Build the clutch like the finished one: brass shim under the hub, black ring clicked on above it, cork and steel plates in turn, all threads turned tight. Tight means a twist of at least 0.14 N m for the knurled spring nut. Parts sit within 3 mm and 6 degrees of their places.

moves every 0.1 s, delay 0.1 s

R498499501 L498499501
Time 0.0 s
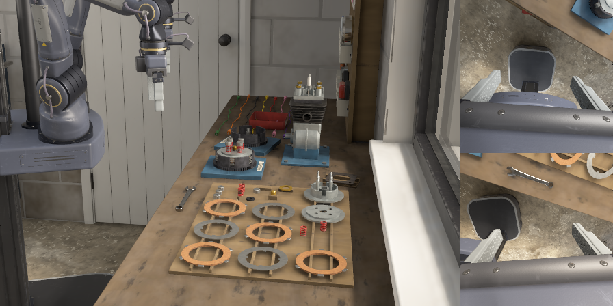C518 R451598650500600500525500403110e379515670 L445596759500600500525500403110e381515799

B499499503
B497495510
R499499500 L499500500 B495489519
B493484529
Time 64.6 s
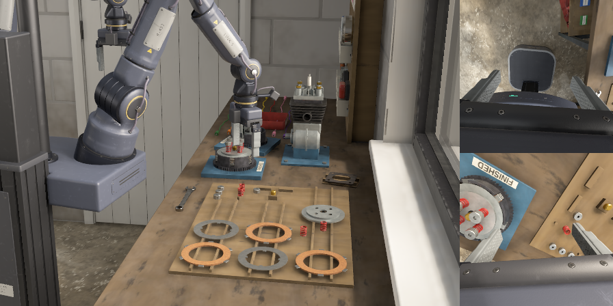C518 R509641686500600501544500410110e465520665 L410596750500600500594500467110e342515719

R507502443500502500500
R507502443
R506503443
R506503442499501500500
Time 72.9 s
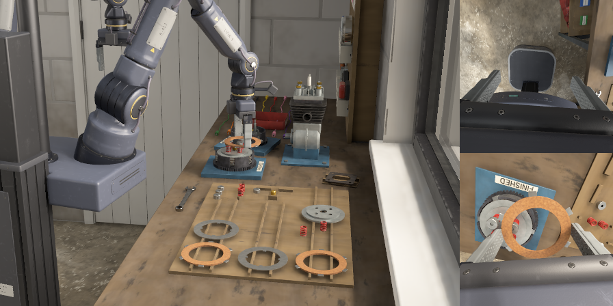C518 R507638705500600500522500402106e465521673 L410596750500600500594500467110e342515719

R492497555
R491498554501502500500
R492497554501502500500
R494497553501502500500
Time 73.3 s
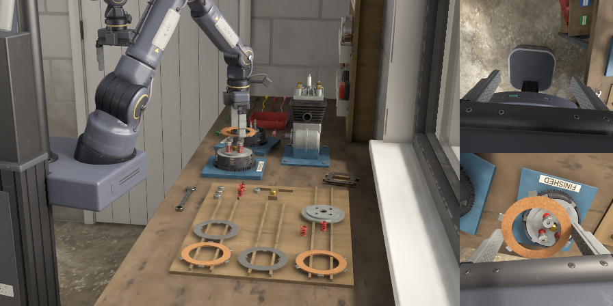C518 R504638729500600500518500402106e465524686 L410596750500600500594500467110e342515719

R496497554501502500500
R499497553500502499500
R507497553500502499500
R514498553
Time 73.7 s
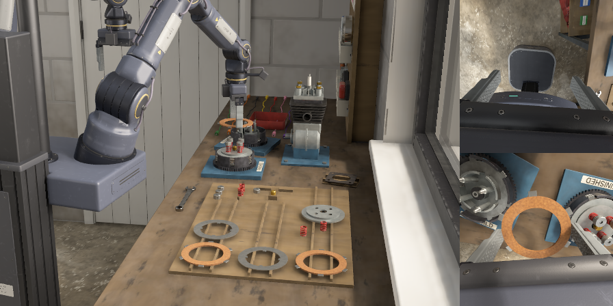C518 R503637752500600499515499401106e464530700 L410596750500600500594500467110e342515718

R520500549501502500500
R521502545
R517506535501501500500
R511508524
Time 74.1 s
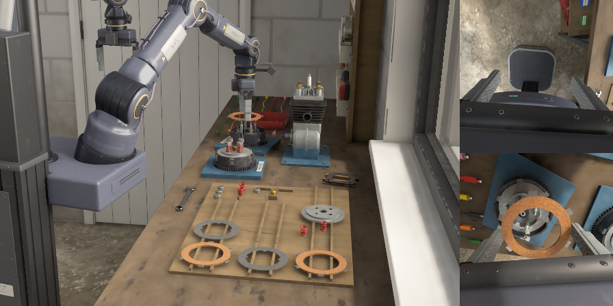C518 R511638773500600499513500401106e467544714 L410596750500600500594500467110e342515718

R506505511
hold
hold
hold
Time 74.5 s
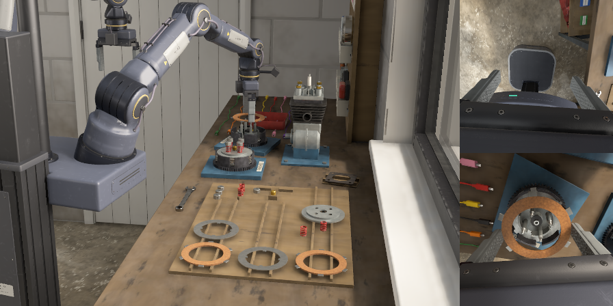C518 R513640777500600500513500401106e470551719 L410596750500600500594500467110e342515718

R498501500
R498504500
R498509499
R499513499
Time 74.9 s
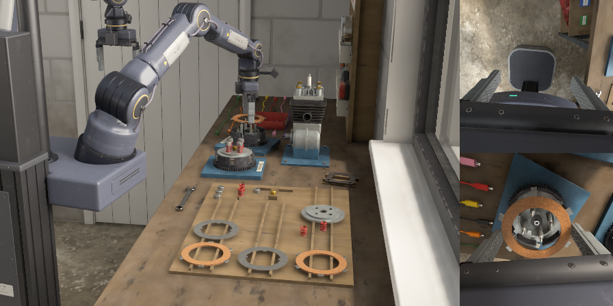C518 R513641777500600500513500401106e469552719 L410596750500600500594500467110e342515718

R499516499
R499516499
R498514499
R499510499
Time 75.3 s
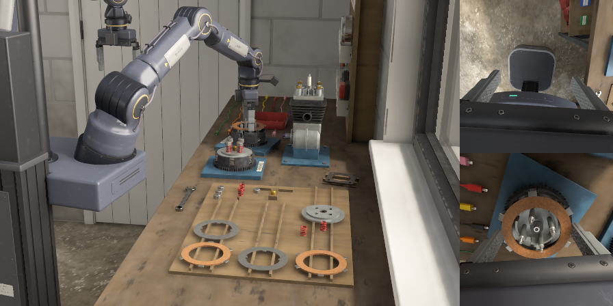C518 R513648777500600500513500401106e470554721 L410596750500600500594500467110e342515718

R499505499
hold
hold
hold
R499499500500499500510
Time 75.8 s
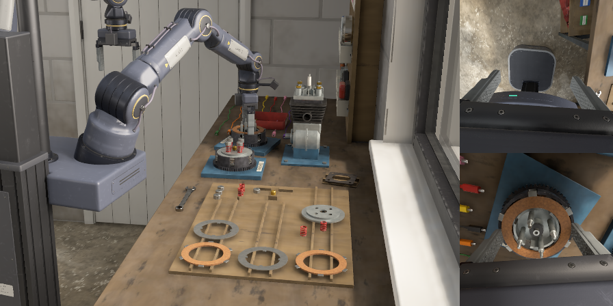C518 R513651777500600500513500401106e471556721 L410596750500600500594500467110e342515718

hold
R499499499
hold
hold
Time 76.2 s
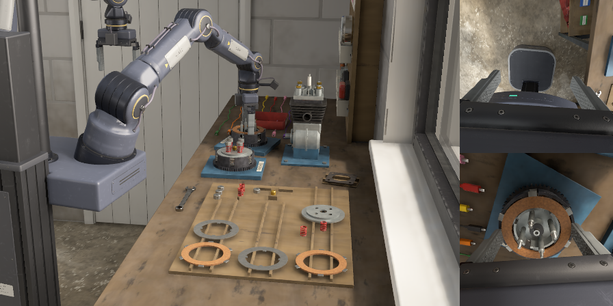C518 R513651777500600500514500401108e471556721 L410596750500600500594500467110e342515718

hold
hold
hold
R499492499
R499484499
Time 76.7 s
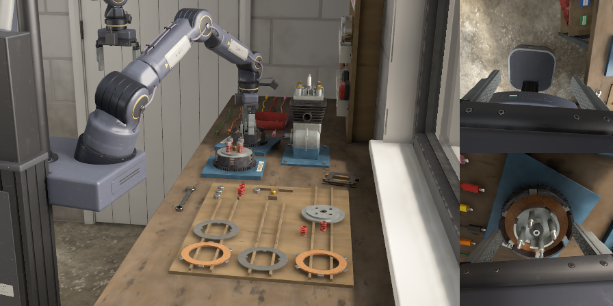C518 R513650777500600500514500401110e471556721 L410596750500600500594500467110e342515718

R499476500
R497471497
R486473483500499499500
R474481467500497499500
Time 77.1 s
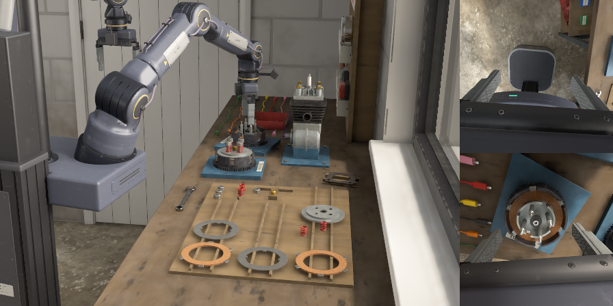C518 R512640776500600500514500401110e469551719 L410596750500600500594500467110e342515718

R471489456500496500500
R475496450500496500500
R483500446499496500500
R488501443499496501500
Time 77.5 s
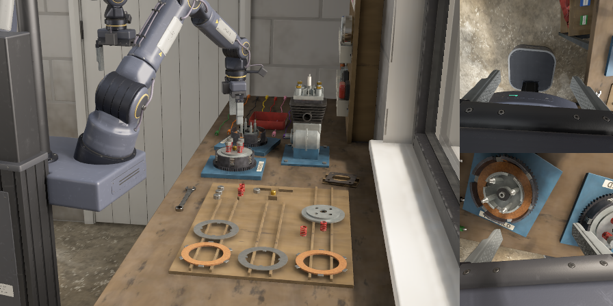C518 R502637757501600501519501402110e464535706 L410596750500600500594500467110e342515718

R492501442499496501500
R494501443500496500500
R495501442500496500500
R495501442499496500500
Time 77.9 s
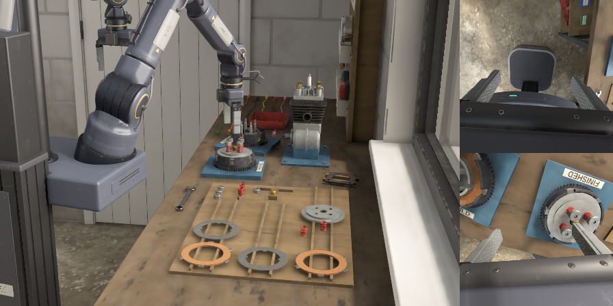C518 R499638733500600501525501403110e463525691 L410596750500600500594500467110e342515719

R495501444499495500500
R495501443500495500500
R495501444500495500500
R495501444499495500500
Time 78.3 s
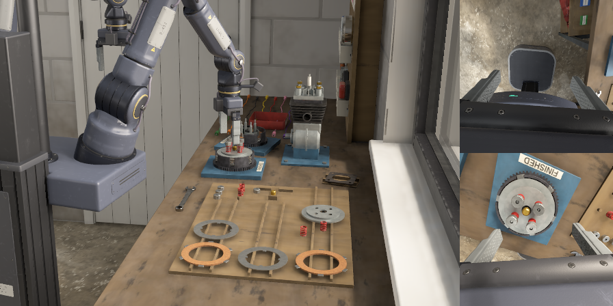C518 R497639709500600501532501405110e463520675 L410596750500600500594500467110e342515719

R495501443499495500500
R495500443500496500500
R495500443500496500500
R495501444499495500500
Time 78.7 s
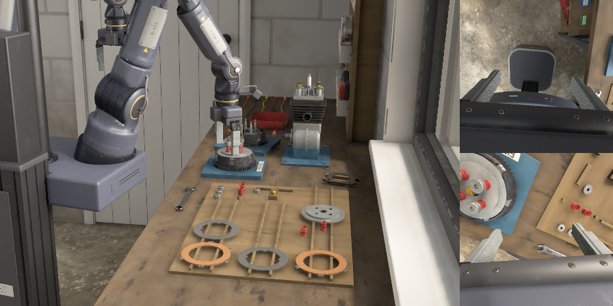C518 R496639685500600501538501408110e459517659 L410596750500600500594500467110e342515719

R496502444499495500500
R495502442499495500500
R495502443499495500500
R496503444500495500500
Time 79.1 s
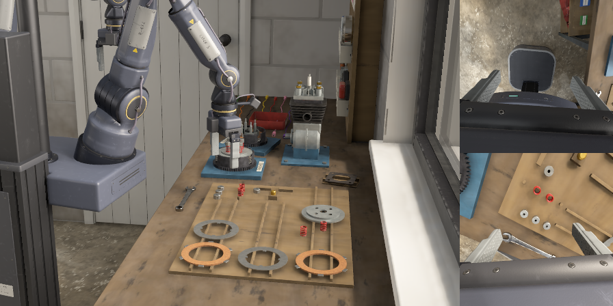C518 R494640661500600500545500411110e454516650 L410596750500600500594500467110e342515719

R496504443500496500500
R496505444499496499500
R496506445499495499500
R495508446499495500500
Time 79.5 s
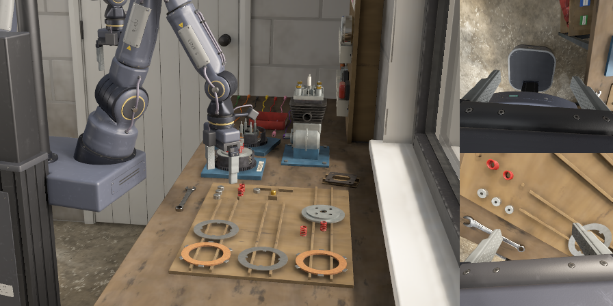C518 R493642637500600501550500414110e454516650 L410596750500600500594500467110e342515719

R496510445499495500500
R496513444500495500500
R496519447500495500500
R495523452500496500500
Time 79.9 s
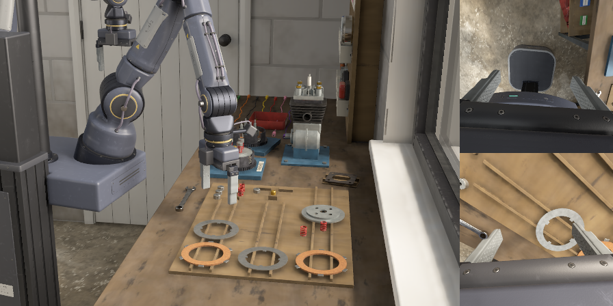C518 R491647614500600501556501417110e471523656 L410596750500600500594500467110e342515719

R496525465499497499500
R497522481499498499500
R497514493
hold
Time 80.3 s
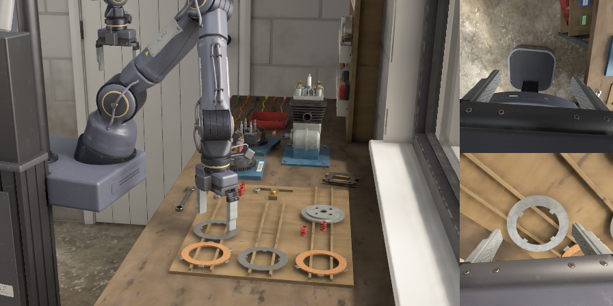C518 R490657602500600500559500419110e485535648 L410596750500600500594500467110e342515719

hold
R500499500
hold
R500502499
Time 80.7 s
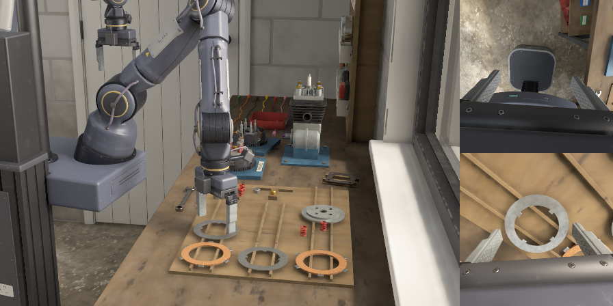C518 R490658601500600500559500419110e486536647 L410596750500600500594500467110e342515719

R499506500500499500500
R499509500
R499509500
R499505499
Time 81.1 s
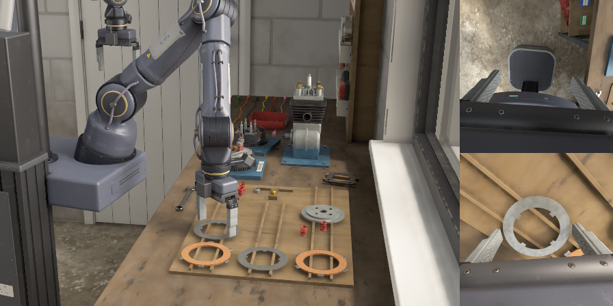C518 R490661601500600500560500420110e488538646 L410596750500600500594500467110e342515719

hold
hold
R499500500500500500489
hold
hold
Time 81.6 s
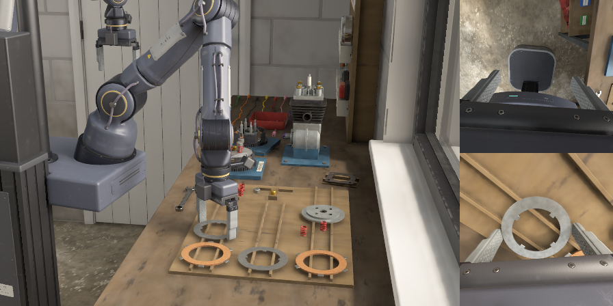C518 R490662601500600500560500420110e489539646 L410596750500600500594500467110e342515719

hold
R499499500
hold
hold
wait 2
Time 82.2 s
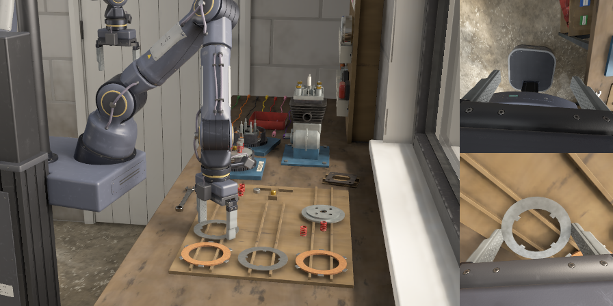C518 R490662601500600500560500420107e489539646 L410596750500600500594500467110e342515719

hold
hold
R499499500500500500490
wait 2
R499493499
R499485501
R500474512
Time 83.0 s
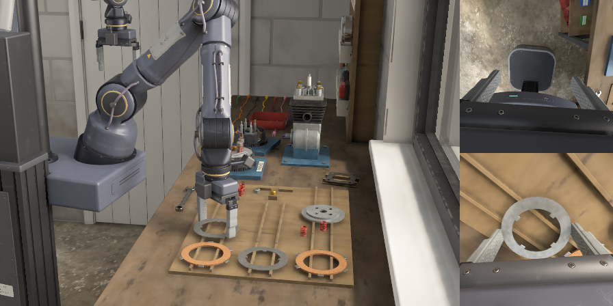C518 R490660601500600500560500420106e488538646 L410596750500600500594500467110e342515719

R501466525500501500500
R502468539501502500500
R502476548501503500500
R503482554
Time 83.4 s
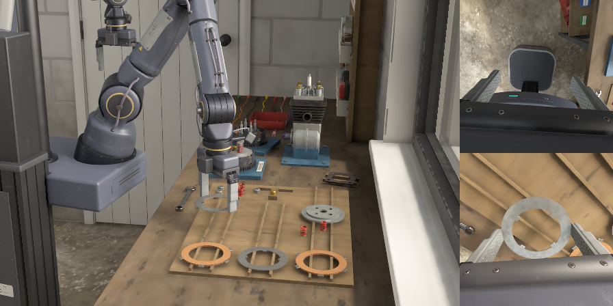C518 R491648614500600500558500419106e476527654 L410596750500600500594500467110e342515719

R503487555500502500500
R503490556500503500500
R503491557500503500500
R503492556501503500500
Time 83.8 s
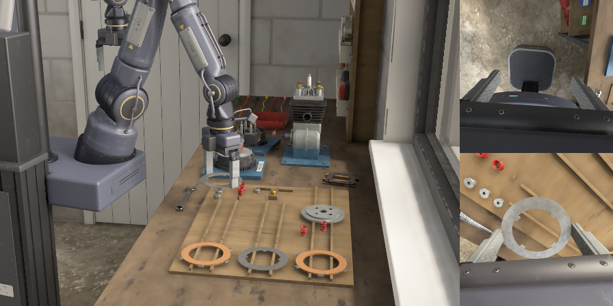C518 R493643637500600499555500417106e458517654 L410596750500600500594500467110e342515719

R503493557501503500500
R503495556500503500500
R503495557500503500500
R503496557501503500500
